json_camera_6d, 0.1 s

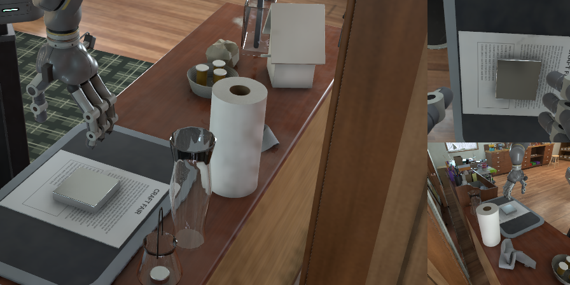R -286 -41 1381, -5 83 56, 91 27 -32, 116, tips 0 -71 176, 30 68 179, 0 69 179, -30 68 179. Camera 916, 5 -83 -56
{"arm": {"position": [-0.286, -0.041, 1.381], "rotation": [0.414, -0.491, 0.766, 0.909, 0.267, -0.320], "gripper": 0.116, "thumb": [0.000, -0.071, 0.176], "index": [0.030, 0.068, 0.179], "middle": [0.000, 0.069, 0.179], "ring": [-0.030, 0.068, 0.179]}}

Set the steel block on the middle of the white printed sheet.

{"arm": {"position": [-0.289, -0.048, 1.381], "rotation": [0.415, -0.494, 0.764, 0.908, 0.274, -0.316], "gripper": 0.117, "thumb": [0.000, -0.071, 0.176], "index": [0.030, 0.069, 0.179], "middle": [0.000, 0.069, 0.179], "ring": [-0.030, 0.068, 0.179]}}
